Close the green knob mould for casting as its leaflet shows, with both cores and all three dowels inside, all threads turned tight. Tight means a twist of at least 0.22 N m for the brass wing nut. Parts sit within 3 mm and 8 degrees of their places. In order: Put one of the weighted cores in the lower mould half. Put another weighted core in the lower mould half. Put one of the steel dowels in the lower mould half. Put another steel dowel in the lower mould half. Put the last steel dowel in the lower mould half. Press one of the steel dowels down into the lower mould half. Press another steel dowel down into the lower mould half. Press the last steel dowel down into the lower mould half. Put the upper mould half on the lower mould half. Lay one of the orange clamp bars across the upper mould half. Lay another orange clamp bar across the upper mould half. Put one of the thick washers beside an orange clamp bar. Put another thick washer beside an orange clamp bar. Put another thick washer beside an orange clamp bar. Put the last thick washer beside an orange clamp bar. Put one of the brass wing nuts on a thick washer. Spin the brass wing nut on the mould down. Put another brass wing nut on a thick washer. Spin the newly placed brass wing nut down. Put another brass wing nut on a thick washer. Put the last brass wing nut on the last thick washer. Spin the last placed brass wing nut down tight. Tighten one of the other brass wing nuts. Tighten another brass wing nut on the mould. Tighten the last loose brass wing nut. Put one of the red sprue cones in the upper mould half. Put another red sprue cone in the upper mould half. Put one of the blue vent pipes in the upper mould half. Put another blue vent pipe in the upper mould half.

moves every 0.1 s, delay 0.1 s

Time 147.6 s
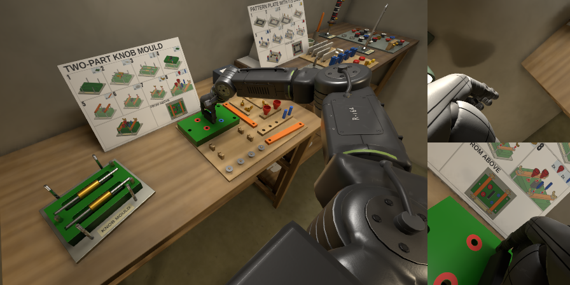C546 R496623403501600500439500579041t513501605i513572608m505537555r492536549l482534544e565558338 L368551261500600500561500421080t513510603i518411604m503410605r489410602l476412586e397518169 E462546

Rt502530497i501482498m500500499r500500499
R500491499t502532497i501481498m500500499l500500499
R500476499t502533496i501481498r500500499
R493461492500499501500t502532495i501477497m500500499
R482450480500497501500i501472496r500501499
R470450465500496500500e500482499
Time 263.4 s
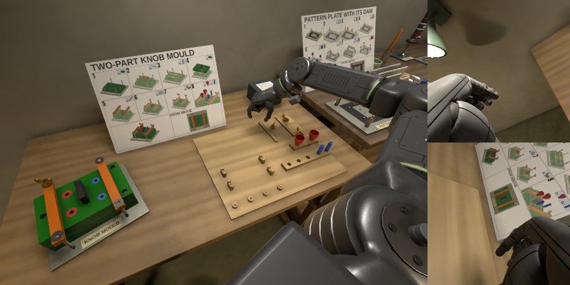C546 R540613389499600500405499533026t513513604i513567605m506537563r492534555l482532550e595557318 L367550261500600500561500421080t513510603i518411604m503410605r489410602l476412586e397518169 E462546

R545520522500490499500
R529523514501491499500
R514518507501493499500
hold
hold
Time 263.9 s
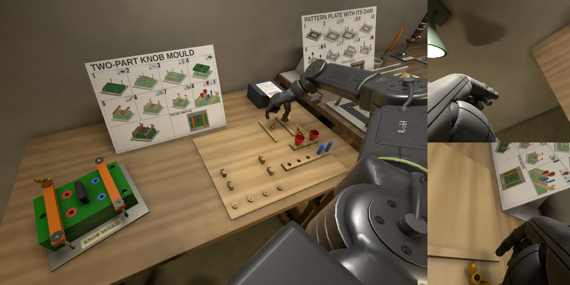C546 R559621398499600500402499519026t513513604i513567605m506537563r492534555l482532550e588558325 L367550261500600500561500421080t513510603i518411604m503410605r489410602l476412586e397518169 E462546

hold
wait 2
R500500499
R500501499t500503500i500497500
R500508498t500505500i500495500
R499516498t500505500i500495500
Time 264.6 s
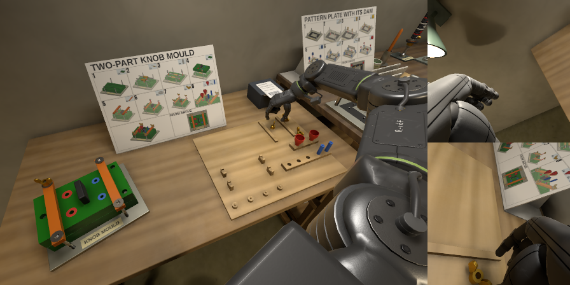C546 R559622398500600500402500518026t513513605i513566605m506537563r492534555l482532550e587558326 L367550261500600500561500421080t513510603i518411604m503410605r489410602l476412586e397518169 E462546

R499520498t500505500i500495500
R499520499t500504500i500495500
R500515499t500504500i500495500
R500511499t500504500i500495500
Rt500504500i500495500
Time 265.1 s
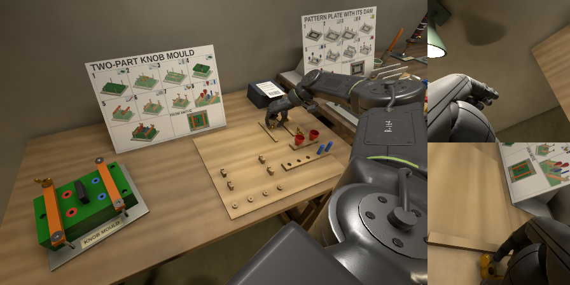C546 R559630398500600500402500518014t513521605i513557605m506537563r492534555l482532550e585560327 L367550261500600500561500421080t513510603i518411604m503410605r489410602l476412586e397518169 E462546

R500502499500499499500t500505500i500495500
Rt500504500i501495500
Rt500505500i501495500
Rt499505500
Rt500504499i500496499m500500499
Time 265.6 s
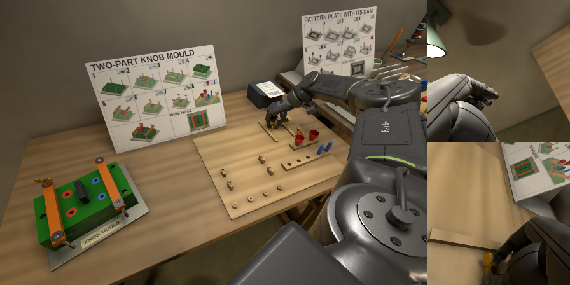C546 R559631398501600500401501517006t513526605i513552606m506537563r492534555l482532550e584561328 L367550261500600500561500421080t513510603i518411604m503410605r489410602l476412586e397518169 E462546

Rt501507497i501492497m500500497r500500498l501500498
hold
Rt501510497i501491497m500500497r500500497
Rm500500497l501500498
R498499498i501492498r500500498
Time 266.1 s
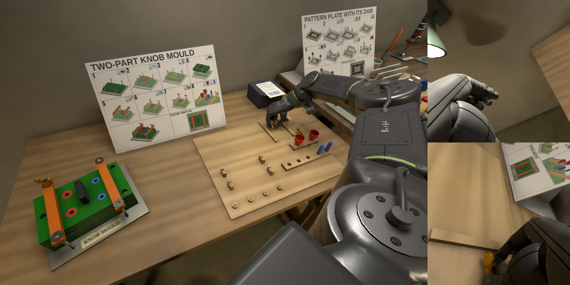C546 R559631398501600500401501517005t513526604i513550605m506537559r492534553l482532548e584561328 L367550261500600500561500421080t513510603i518411604m503410605r489410602l476412586e397518169 E462546

R498499497m500500497r500500498l500500498
hold
Ri501491497m500500497r500500498l500501498
R500499499
hold
hold
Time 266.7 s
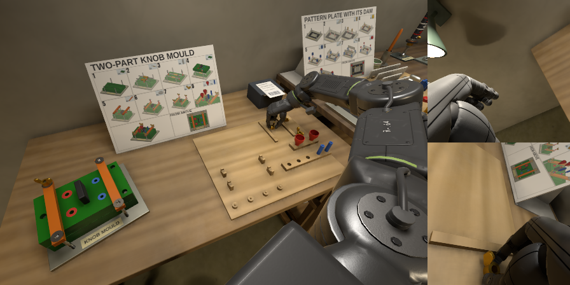C546 R559631397501600500401501517004t513527604i513550606m506537555r492534550l482533545e584561327 L367550261500600500561500421080t513510603i518411604m503410605r489410602l476412586e397518169 E462546

R497484498m500501500r500501499l500501499
R491471495500501500500
R472463488500502500500
R452466479500503500500
R435473473500503501500t500509498r499501499
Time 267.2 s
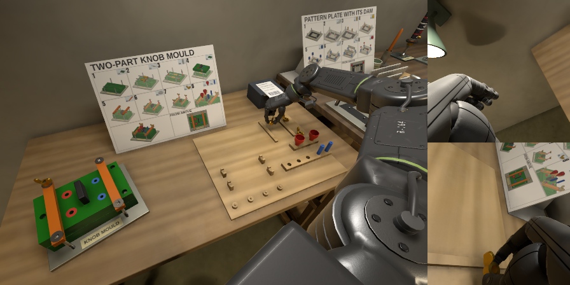C546 R554623395501600500402501518005t513527604i513550606m506538554r492534549l482534544e588558325 L367550261500600500561500421080t513510603i518411604m503410605r489410602l476412586e397518169 E462546

R428480470500503501500
R425486469500503501500
R424488468500503501500
R423489468500503501500
R423488468500503501500e480492517 Le500499500
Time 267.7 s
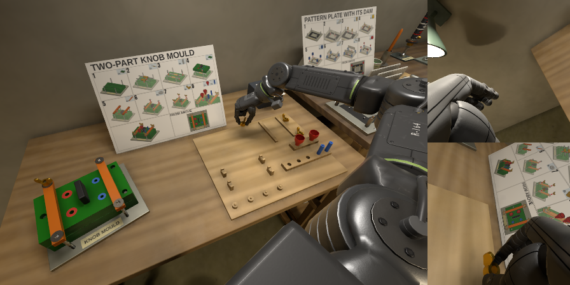C546 R527616385501600500403501523005t513527605i513550605m506538554r491535548l482534544e591557323 L367550261500600500561500421080t513510603i518411604m503410605r489410602l476412586e397518169 E462546

R423489468500503501500
R424488468500504501500
R424489468
R424489468500503501500
R424489468500503501500e448486525
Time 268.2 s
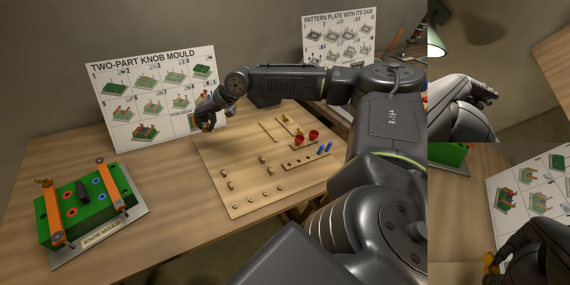C546 R495612373501600500404501527005t513527605i513550605m506538554r491535548l482534544e580554331 L368551261500600500561500421080t513510603i518411604m503410605r489410602l476412586e397518169 E462546

R425489468500504500500e443485523
R425488468500504500500e438483520
R425488468500504501500e435486516
R425488468500503501500e432487511
R425489469500503501500e429489506
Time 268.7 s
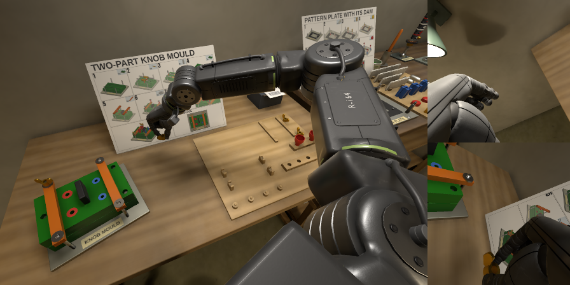C546 R459607358501600500405501532005t513527605i513550605m506538554r491535548l482534544e557548340 L368551261500600500561500421080t513510603i518411604m503410605r489410602l476412586e397518169 E462546

R425489469500503501500
R426489470500504501500
R432493471500504501500
R440499475500504501500e438501488
R455509481500503501500e450504488
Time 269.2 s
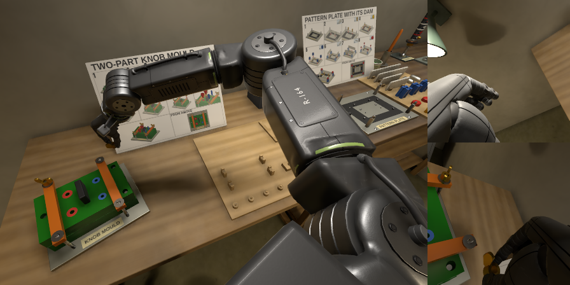C546 R431603347501600500407501536005t513527605i513550605m506538554r491535548l482534544e527544341 L368550261500600500561500421080t513510603i518411604m503410605r489410602l476412586e398518169 E462546

R471516488500503501500e466508491
R486515494
hold
R500502500t502509498
hold
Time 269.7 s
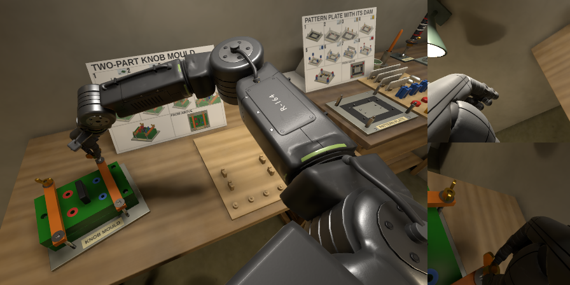C546 R418608342501600500408501539005t513527605i513550605m506538554r491535548l482534544e513546337 L368551261500600500561500421080t513510603i518411604m503410605r489410602l476412586e398518169 E462546

hold
hold
hold
hold
R503499501
hold
